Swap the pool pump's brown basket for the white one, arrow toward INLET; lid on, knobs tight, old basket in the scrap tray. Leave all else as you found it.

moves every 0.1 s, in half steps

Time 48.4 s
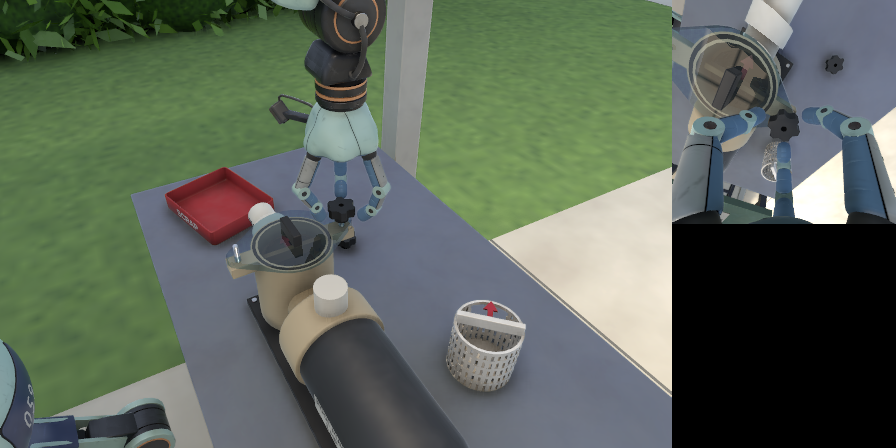C539 R499598380500600500591500540049t500467646i528516646m472516646e433486350

R500500500498620500500
R500500500498620500500
R500500500500618500500
R500500500500616500500
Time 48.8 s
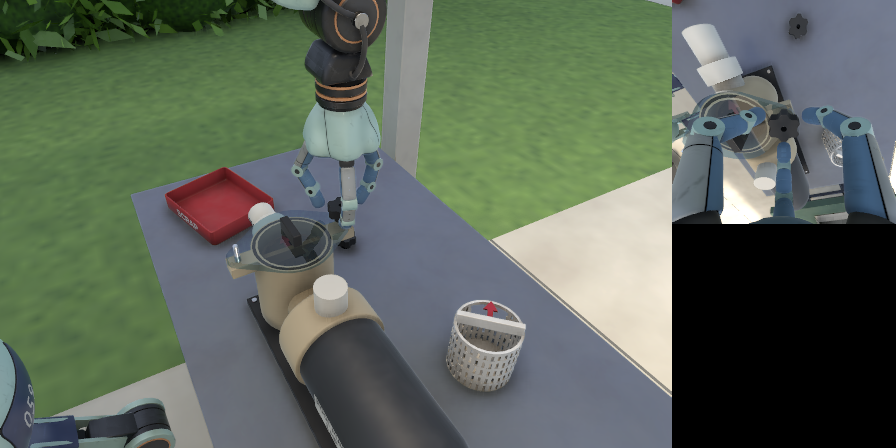C539 R499598380500600500589500454049t500467646i528516646m472516646e433486350

R500500500500618500500
R500500500498620500500
R500500500498620500500
R500500500498618500500
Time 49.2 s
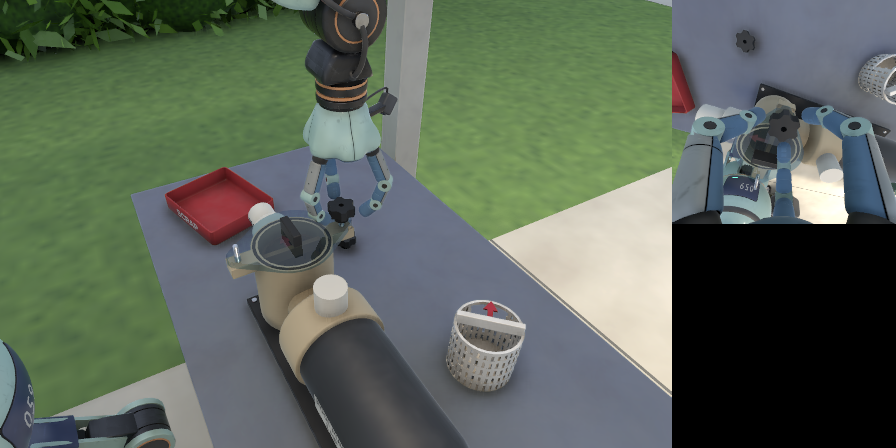C539 R499598380499600500518500402049t500467646i528516646m472516646e433486350

R500500500500608500500
R500500500500592498500
R500498500498558500500
hold
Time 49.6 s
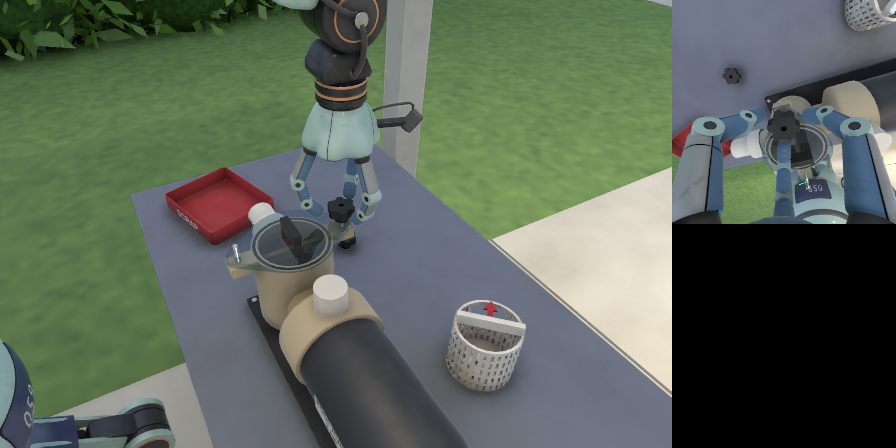C539 R499597380500600500464500407049t500467646i528516646m472516646e433486350

R500500500500502500500
hold
Rt500506500i496498500m505497500
R500502500t500512500i491495500m510494500
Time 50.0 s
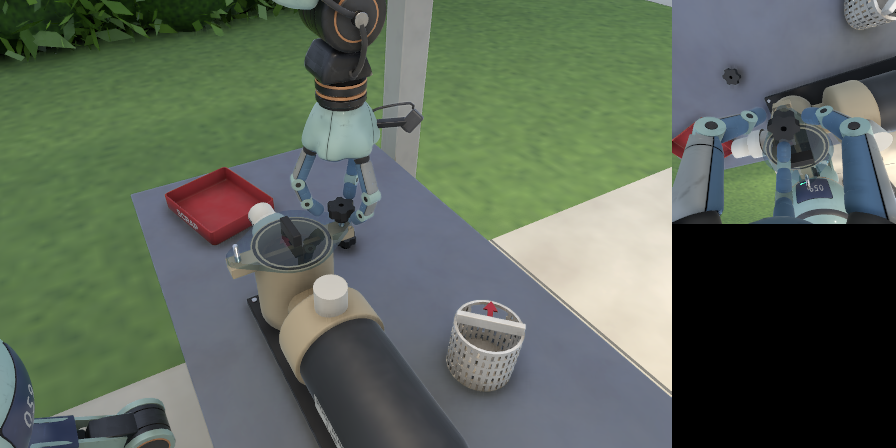C539 R499597380500600500464500407047t500469646i527516646m472516646e433486350

R500502500500498500500t500512500i491495500m510494500
R500502500500494498500t500510500i491495500m510495500
R500500500500482498500t500499500i497498501m501500500
R500500500500444500500t500507497i493496497m509495496
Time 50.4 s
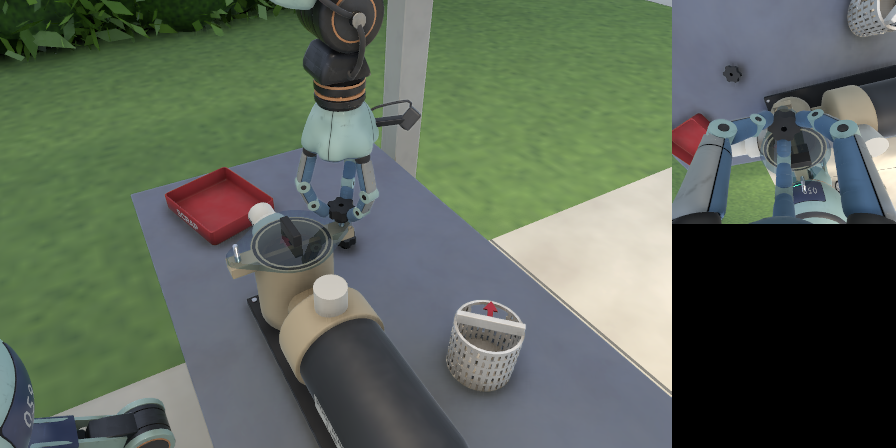C539 R499597380501600500470500405030t500478648i520512647m479512648e433486350

R500502500500402502500t500522488i476486484m526485483
R500500500500384500500t500532480i465479471m538479470
R500498500502380500500t500536476i461476464m542476462
R498498498502380500500i463475466m541477464
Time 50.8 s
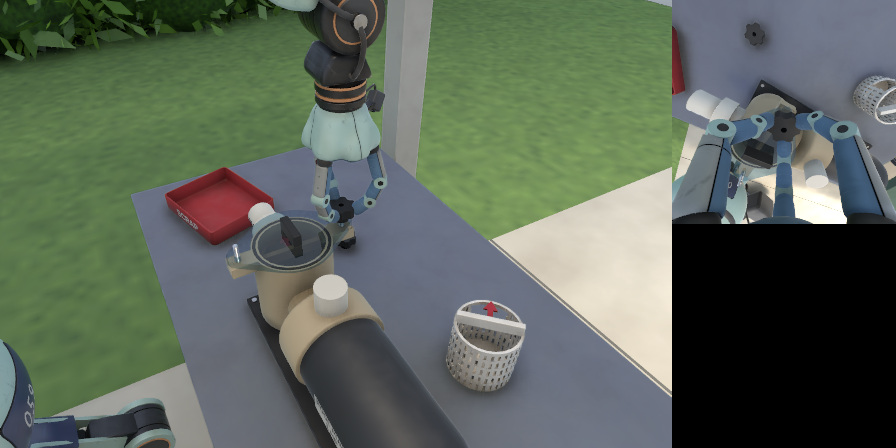C539 R499598380500600501557500418025t500480646i517512645m482511646e433486350

R500498498500382500500
R500496500500382500500i463475466
R500496500500380500500
R500496498500382500500
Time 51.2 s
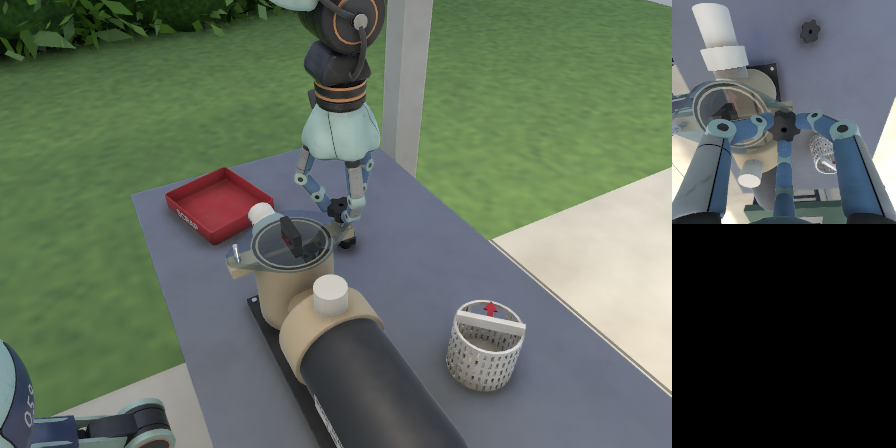C539 R499598380500600500600500493025t500480646i517512645m482511646e433486350

R500496498502382500500
R500496500502380500500
R500496500500380500500
R500496500500380500500
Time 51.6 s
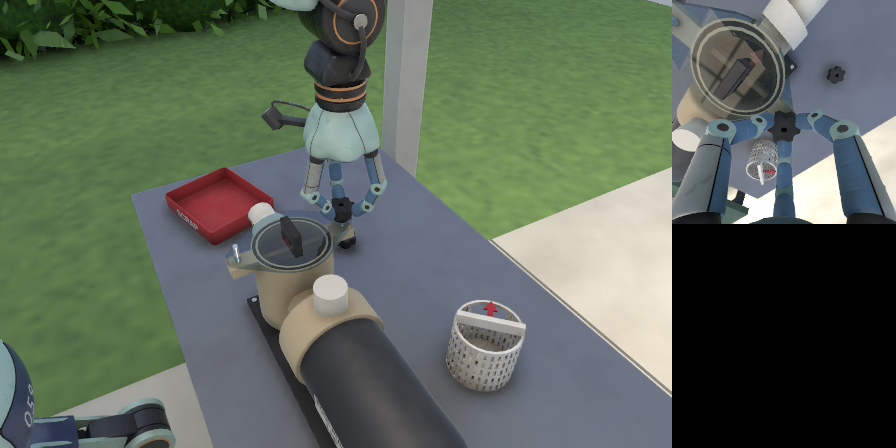C539 R499598380500600500567500574025t500480646i517512645m482511646e433486350

R500496500500380500500
R500496498502382500500
R500496498502382500500i463474465m539475464
R500496500500380500500
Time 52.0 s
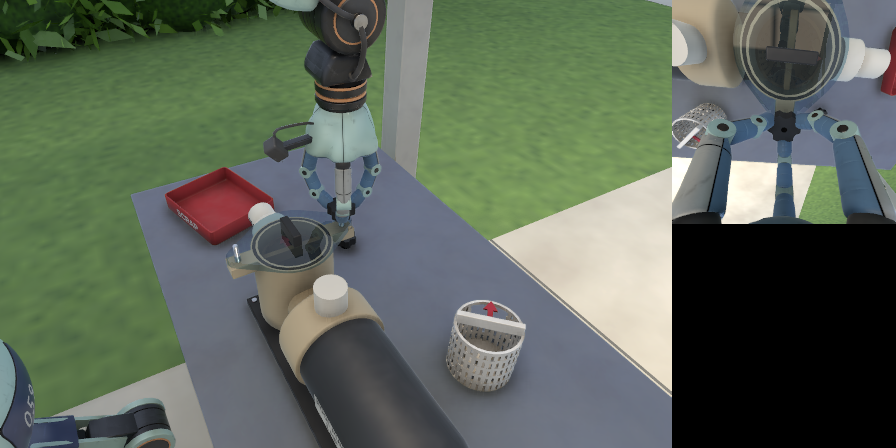C539 R499598380500600500485500599025t500480646i517512645m482511646e433486350

R500496500500380500500
R500496500500382500500
R500496500502380500500
R500496500502380500500
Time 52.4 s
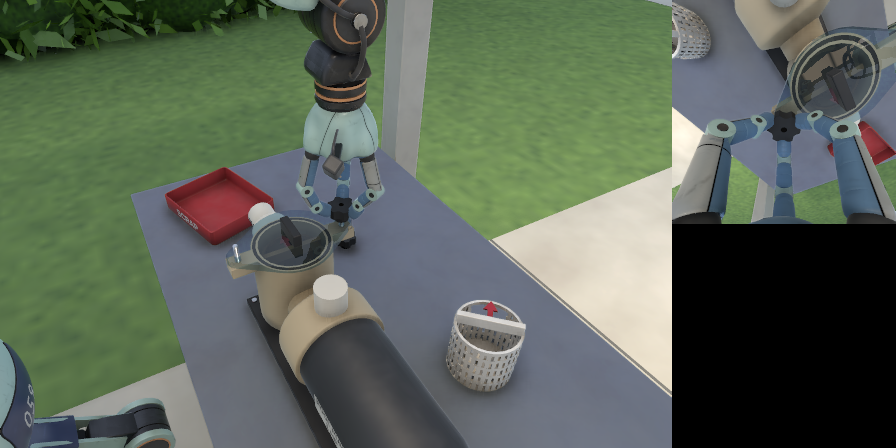C539 R499598380500600500419500559025t500480646i517512645m482511646e433486350

R500496498500382500500
R500496500500394500500
R500496500500410500500
R500496500500446500500
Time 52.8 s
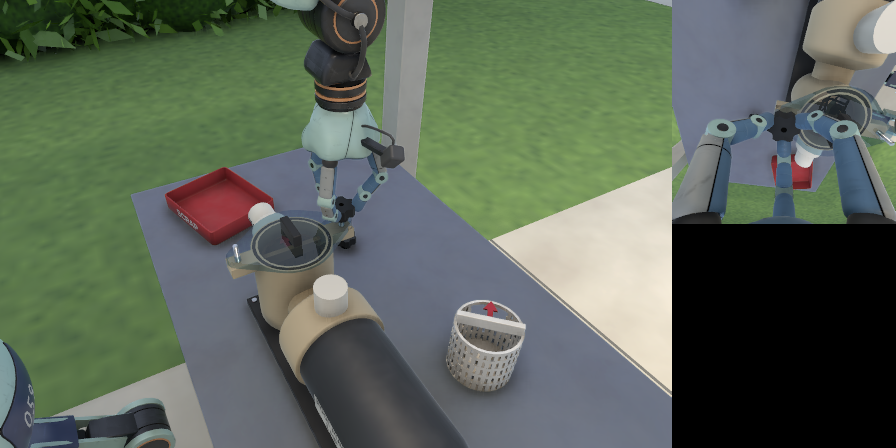C539 R499598380500600500402500479025t500480646i517512645m482511646e433486350

Ri464473465
Rt500530482i469475472m535478472
Rt500525486i474477479m530481479
Rt500520490i478484485m523485485
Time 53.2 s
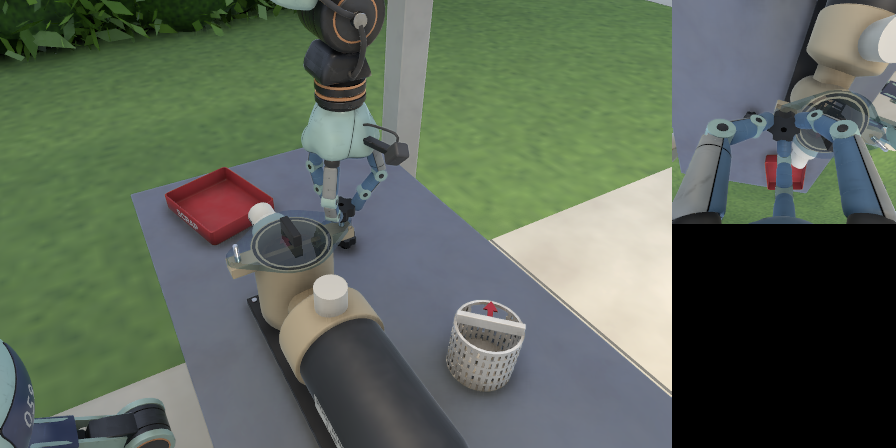C539 R499598380500600500403500476026t500479646i518511646m482511646e433486350

Rt500507497i492494496m509494496
R500498498t500499500i500501500m499500500
R500500500500502500500t500497500i502502500m498501500
R500500500500514500500t500496500i504502500m497502500
R500500500500554500500t500490500i509504500m491505500
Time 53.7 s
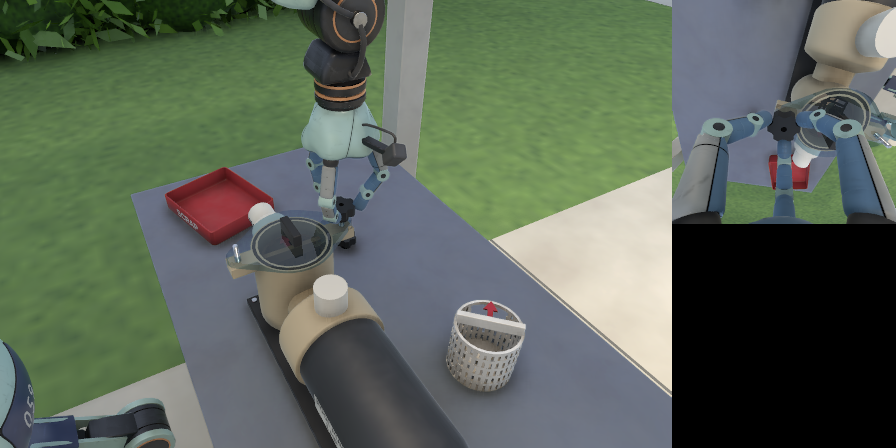C539 R499597380500600500401500486034t500475646i521513646m478513647e433486350

R500500500500596500500i509504500m490505499
R500500500500614500500m494503500
R500500500500618500500i503501500
R500502500500618500500
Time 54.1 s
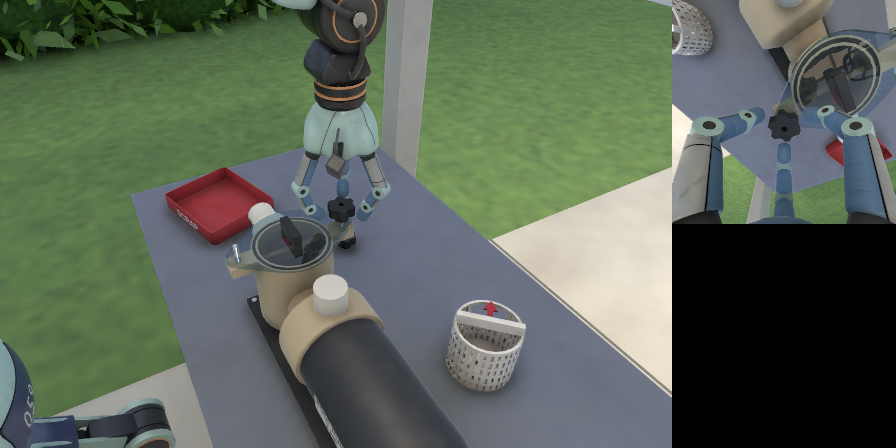C539 R499597380500600501424500565050t500467646i528517646m471517646e433486350

R500502500500620500500
R500500500500620502500
R500498500500618502500
R500500500498618500500
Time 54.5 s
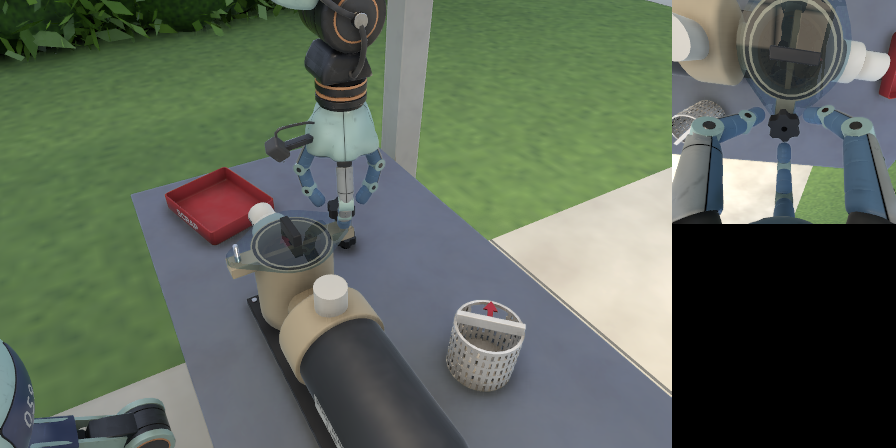C539 R499597380500600500504500600050t500467646i529517646m471517646e433486350

R500500500498618500500
R500500500500618500500
R500500500500618500500
R500500500500620500500
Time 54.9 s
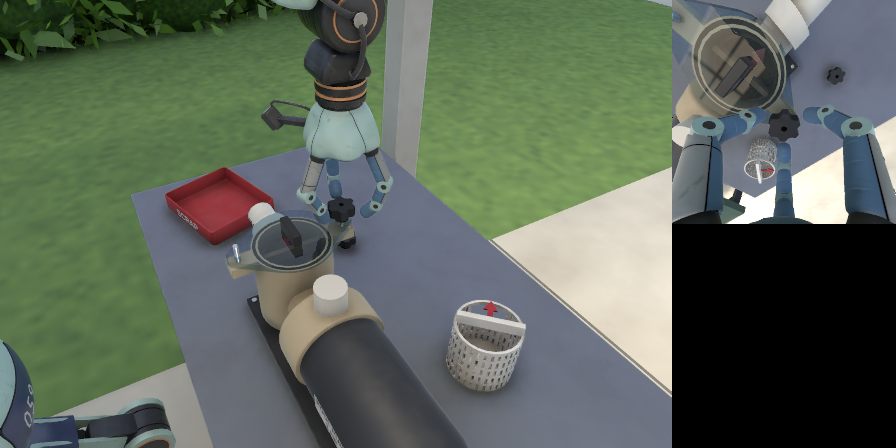C539 R499597380500600500581500559050t500467646i529517646m471517646e433486350

R500500500500618500500
R500500500500618500500
R500500500500618500500
R500500500500618500500
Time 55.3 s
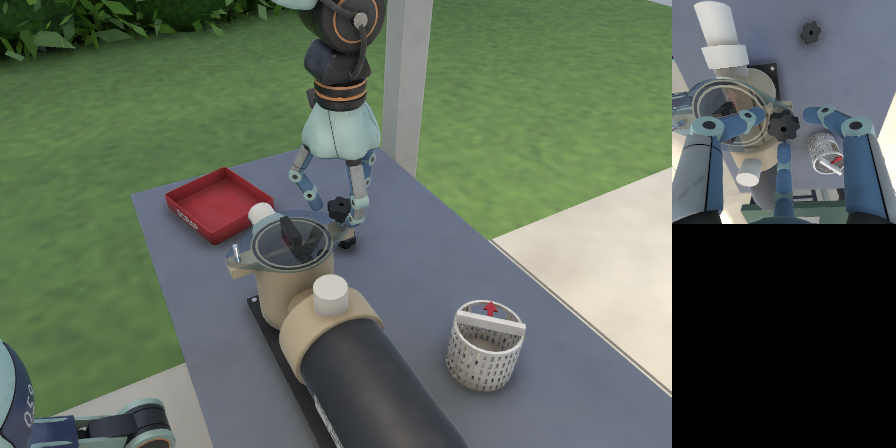C539 R499597380500600500597500474050t500467646i529517646m471517646e433486350

R498500500500618500500
R498500500500618500500
R500500500500618500500
R500500500498618500500
